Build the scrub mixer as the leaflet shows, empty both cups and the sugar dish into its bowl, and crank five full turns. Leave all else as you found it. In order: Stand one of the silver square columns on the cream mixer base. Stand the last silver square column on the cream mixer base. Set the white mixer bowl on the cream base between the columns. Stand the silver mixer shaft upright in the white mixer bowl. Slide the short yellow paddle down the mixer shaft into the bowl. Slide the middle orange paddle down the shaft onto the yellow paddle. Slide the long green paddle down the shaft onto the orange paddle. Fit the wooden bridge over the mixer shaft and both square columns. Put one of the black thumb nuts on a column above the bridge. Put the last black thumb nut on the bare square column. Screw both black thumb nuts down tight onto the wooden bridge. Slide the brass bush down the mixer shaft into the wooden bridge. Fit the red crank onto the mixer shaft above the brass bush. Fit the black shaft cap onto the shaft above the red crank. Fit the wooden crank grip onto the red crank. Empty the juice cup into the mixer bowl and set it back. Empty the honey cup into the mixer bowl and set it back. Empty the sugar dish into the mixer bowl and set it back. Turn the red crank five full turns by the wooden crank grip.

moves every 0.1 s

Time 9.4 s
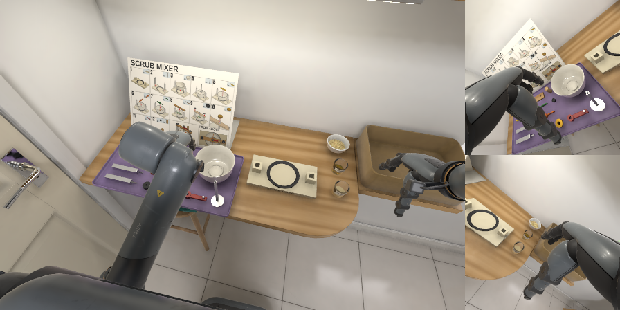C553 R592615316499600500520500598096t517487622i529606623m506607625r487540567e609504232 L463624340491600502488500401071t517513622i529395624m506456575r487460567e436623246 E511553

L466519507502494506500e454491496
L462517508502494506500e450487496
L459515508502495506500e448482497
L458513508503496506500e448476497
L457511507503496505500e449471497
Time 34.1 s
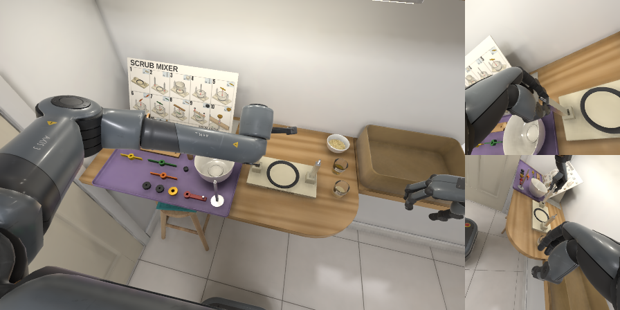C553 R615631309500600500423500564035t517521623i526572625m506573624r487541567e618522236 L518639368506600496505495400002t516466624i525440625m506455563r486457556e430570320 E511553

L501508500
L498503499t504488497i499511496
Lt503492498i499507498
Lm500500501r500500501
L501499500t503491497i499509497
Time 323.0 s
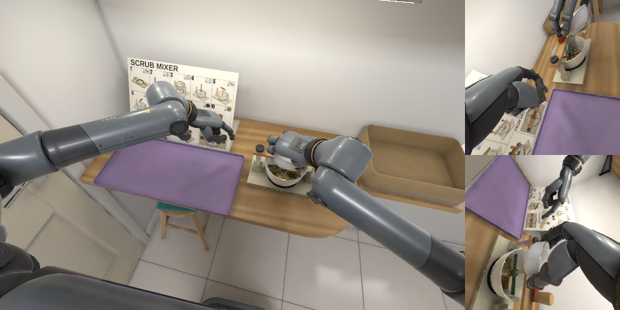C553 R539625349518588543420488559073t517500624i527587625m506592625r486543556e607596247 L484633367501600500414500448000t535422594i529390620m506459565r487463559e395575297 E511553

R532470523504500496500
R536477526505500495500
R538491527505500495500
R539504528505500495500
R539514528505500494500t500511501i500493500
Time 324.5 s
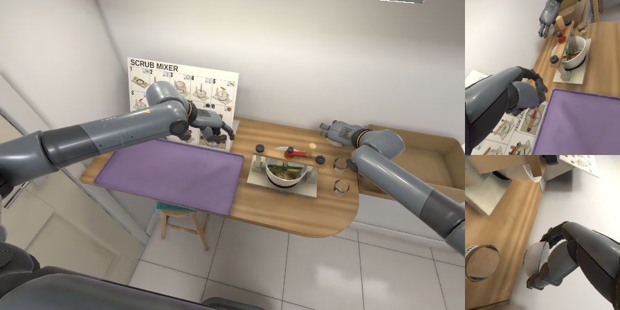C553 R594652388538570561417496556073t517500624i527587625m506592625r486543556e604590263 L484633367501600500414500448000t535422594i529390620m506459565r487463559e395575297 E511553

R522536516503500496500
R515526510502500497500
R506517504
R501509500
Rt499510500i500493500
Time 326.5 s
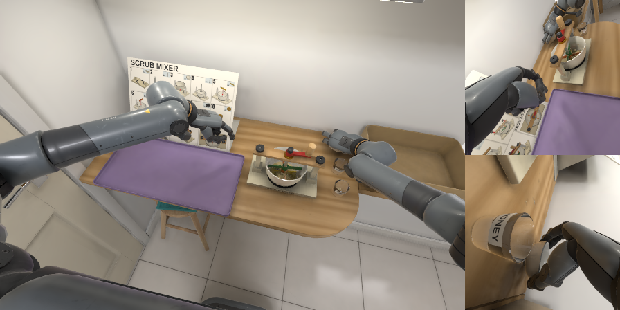C553 R601665393540566563417497556072t516501624i527587625m506592625r486543556e597588273 L484633367501600500414500448000t535422594i529390620m506459565r487463559e395575298 E511553

R500504500
R500504501
R500504501499500500500
R499504500
R500503500
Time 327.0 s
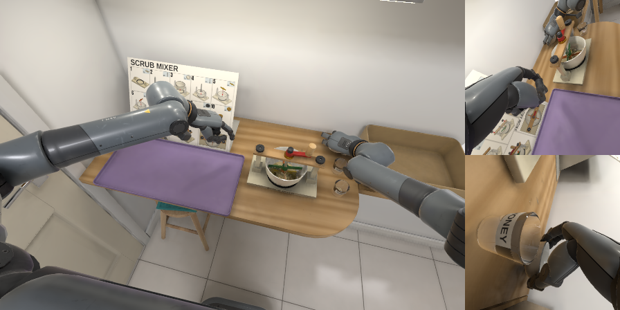C553 R601667393540567563417497556072t516501624i527587625m506592625r486543556e595587276 L484633367501600500414500448000t535422594i529390620m506459565r487463559e395575297 E511553

R500499500
R500499499t502511501
hold
hold
hold
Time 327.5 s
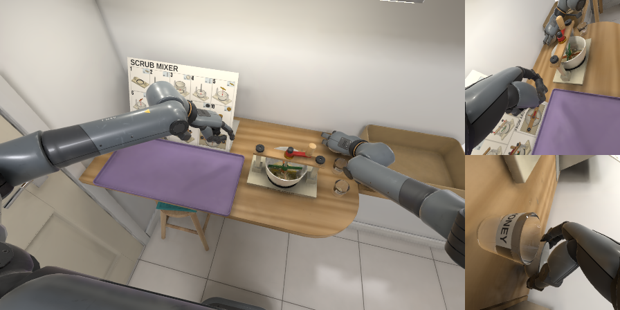C553 R601667393540567563417497556072t517500624i527587625m506592625r486543556e596587276 L484633367501600500414500448000t535422594i529390620m506459565r487463559e395575297 E511553

hold
hold
hold
hold
hold
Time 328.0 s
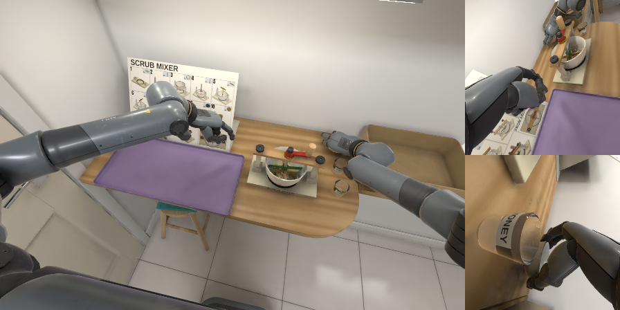C553 R601667393540567563417497556072t517500624i527587625m506592625r486543556e596587276 L484633367501600500414500448000t535422594i530390620m506459565r487463559e395575298 E511553

hold
hold
hold
hold
hold
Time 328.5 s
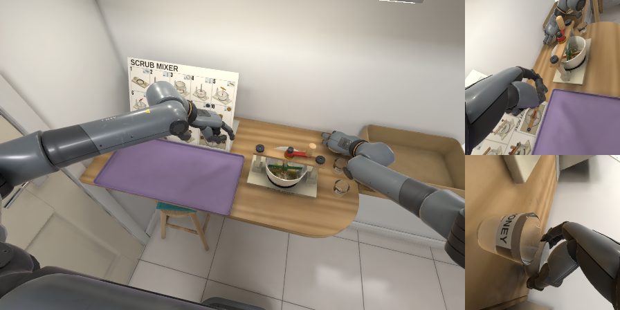C553 R601667393540567563417497556072t517500624i527587625m506592625r486543556e596587276 L484633367501600500414500448000t535422594i529390620m506459565r487463559e395575298 E511553

hold
hold
hold
hold
hold
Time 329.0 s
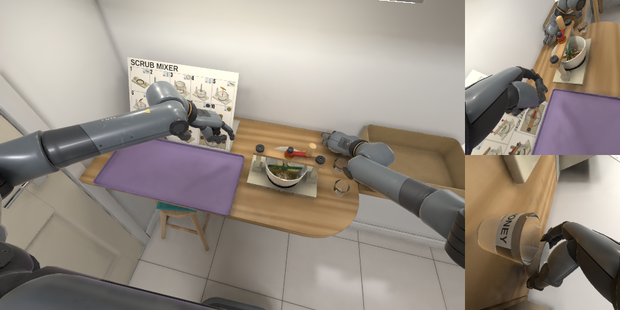C553 R601667393540567563417497556072t517500624i527587625m506592625r486543556e596587276 L484633367501600500414500448000t535422594i529390620m506459565r487463559e395575298 E511553

hold
hold
hold
hold
hold
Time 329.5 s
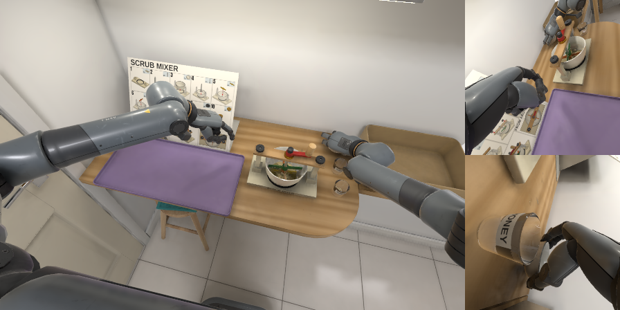C553 R601667393540567563417497556072t517500624i527587625m506592625r486543556e596587276 L484633367501600500414500448000t535422594i529390620m506459565r487463559e395575298 E511553

hold
hold
hold
Rt500511501i500494500
hold
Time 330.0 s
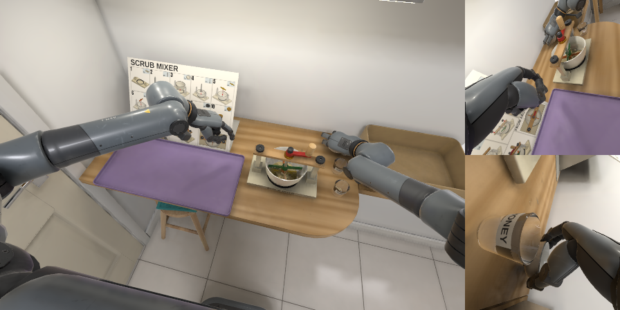C553 R601667393540567563417497556072t517500624i527587625m506592625r486543556e596587276 L484633367501600500414500448000t535422594i529390620m506459565r487463559e395575298 E511553

hold
hold
hold
hold
hold
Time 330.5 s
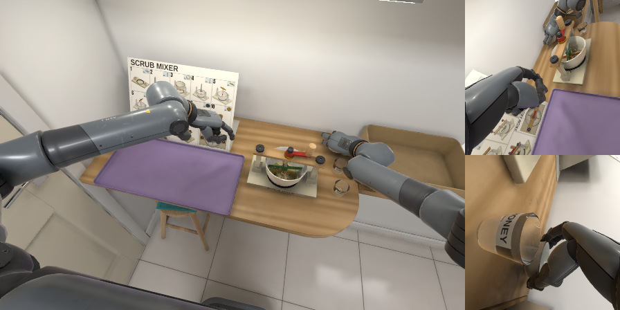C553 R601667393540567563417497556072t517500624i527587625m506592625r486543556e596587276 L484633367501600500414500448000t535422594i529390620m506459565r487463559e395575298 E511553

hold
hold
hold
hold
hold
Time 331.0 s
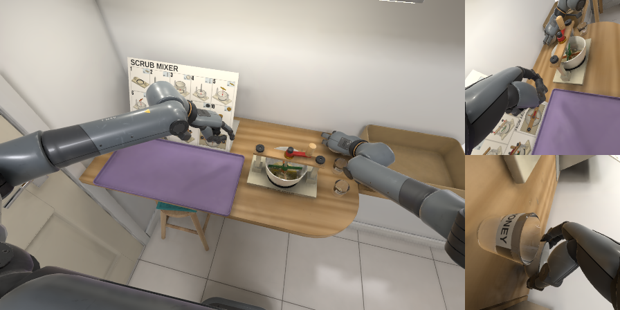C553 R601667393540567563417497556072t517500624i527587625m506592625r486543556e596587276 L484633367501600500414500448000t535422594i529390620m506459565r487463559e395575298 E511553

hold
hold
hold
hold
hold
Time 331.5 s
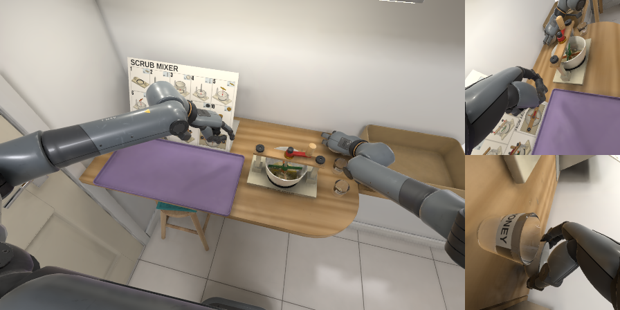C553 R601667393540567563417497556072t517500624i527587625m506592625r486543556e596587276 L484633367501600500414500448000t535422594i529390620m506459565r487463559e395575298 E511553

hold
hold
Rt500506501i500497500m500497500
Rt500501500i500499500m500499500
Rt500499500i500501500m500501500
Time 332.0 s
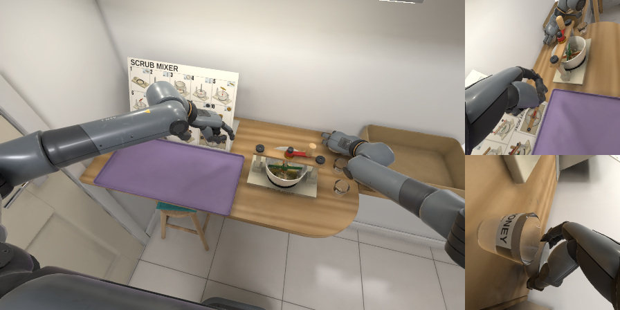C553 R601667393540567563417497556074t517499624i527587625m506592625r486543556e596587276 L484633367501600500414500448000t535422594i529390620m506459565r487463559e395575298 E511553

Rt500499500i500502500m500502500
Rt500498500i500503500m500503500
Rt500498500i500503500m500503500
Rt500493499i501511500m500507500r500499503
Rr500499505
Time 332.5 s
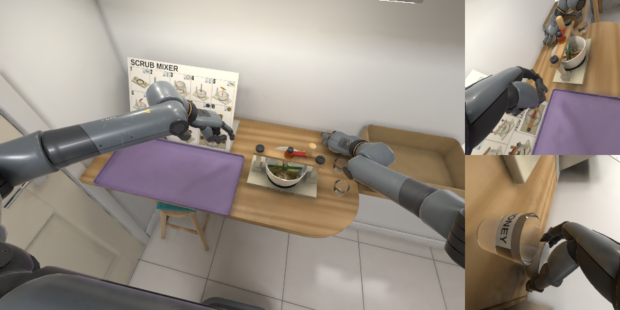C553 R601667393540567563417497556083t517495623i528593625m506597625r486543557e596587276 L484633367501600500414500448000t535422594i529390620m506459565r487463559e395575298 E511553

Rt500497500i501508500r500499505
R500500500r500499505
R499496500t500498499i500504499m500504499r500499505 L505499500
R499486500t500497499r500499504 L515496500499500501500
R500473499m500503500r500499503 L528493501499500502500
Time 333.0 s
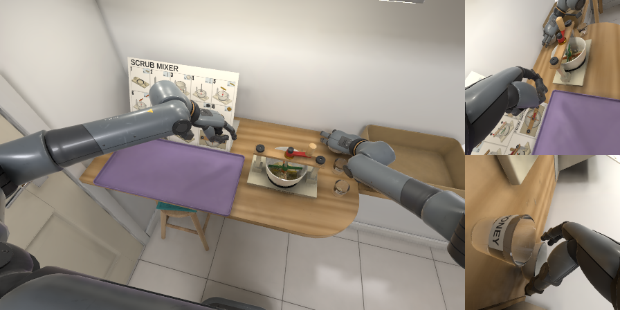C553 R600665393540567563417497556096t517490623i529603624m506604624r487541565e598587274 L487633367500600499414500449000t535422594i529390620m506459565r487463559e397576299 E511553

R501460498499501500500 L541489502499500503500
R501454493498502502500 L549488502498500504500
R499456482495504506500 L552486502498500504500
R497463472491506509500 L551487502498500503500
R496469466489507511500 L551487502498500503500
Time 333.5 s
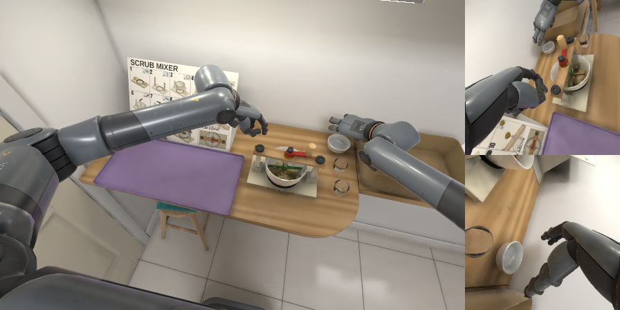C553 R600643386539574555421496561096t516488622i529604624m506605625r487540566e610582261 L512626368494600495414492449000t535422594i530390620m506459565r487463559e417579312 E511553

R496474463489508512500 L550487502499500503500
R496475463488508512500 L551487502499500503500
R497476463488508512500 L547491501499500503500e545490514
R497476463488508512500 L539500498499501502500
R496477464488508513500 L527509495
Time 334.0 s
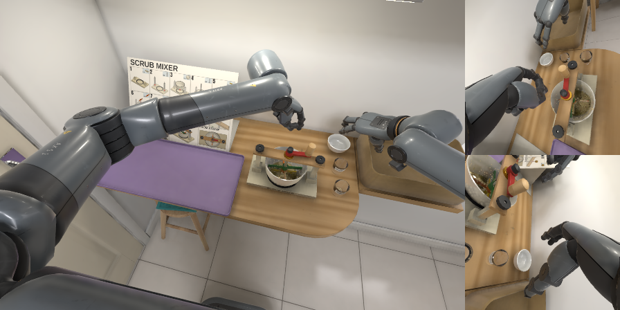C553 R598630367529589536430494572096t517488622i529604624m506605625r487540566e621570247 L535621368488599491415486450000t535422594i530390620m506459565r487463559e442576320 E511553

R496476464488509513500 L515515493500500500500
R496475463487509512500 L506516494
R496476463487508512500 L503514494
R496478463488508513500 L502509496
R497481464488508513500
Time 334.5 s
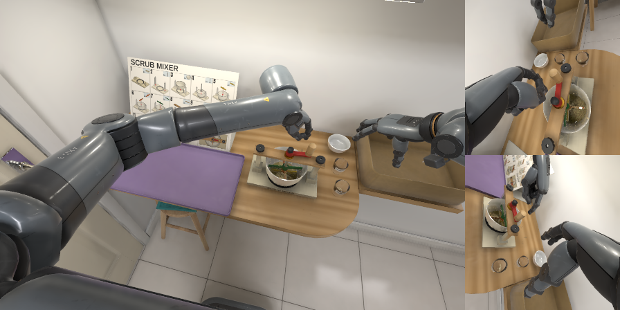C553 R595615345509599510444497583096t517488622i529604624m506605625r487540566e626554235 L542629365488599491415485450000t535422594i530390620m506459565r487463559e446579319 E511553

R498489470490507510500
R499502484494504506500
R500509495497502503500
R500507500
hold
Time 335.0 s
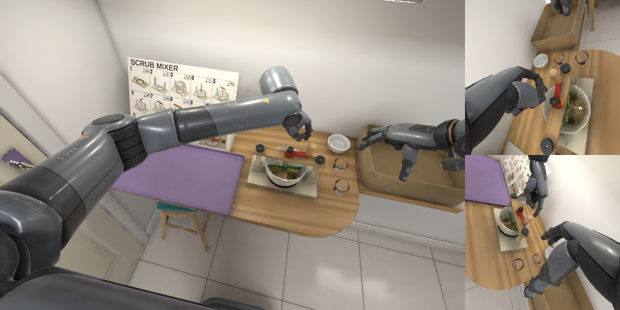C553 R594615336500600500450500587096t517488622i529604624m506605625r487540566e627549230 L542629365488599491415485450000t535422594i530390620m506459565r487463559e446579319 E511553

hold
hold
hold
hold
hold
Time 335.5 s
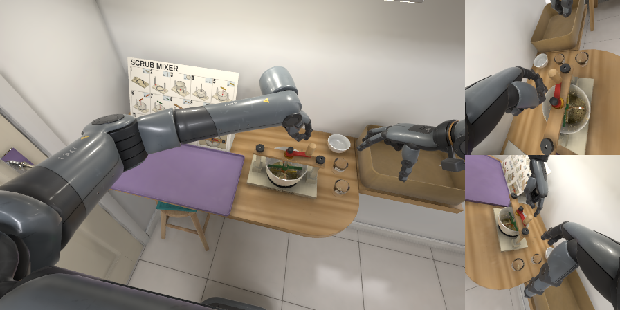C553 R594615336500600500450500587096t517488622i529604624m506605625r487540566e627549231 L542629365488599491415485450000t535422594i530390620m506459565r487463559e446579319 E511553

hold
hold
hold
hold
hold
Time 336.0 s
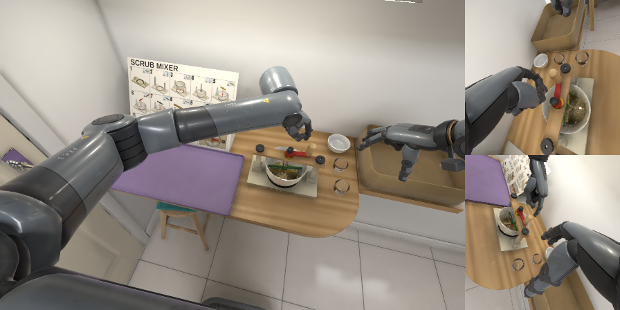C553 R594615336500600500450500587096t517488622i529604624m506605625r487540566e627549231 L542629365488599491415485450000t535422594i530390620m506459565r487463559e446579319 E511553

hold
hold
hold
hold
hold
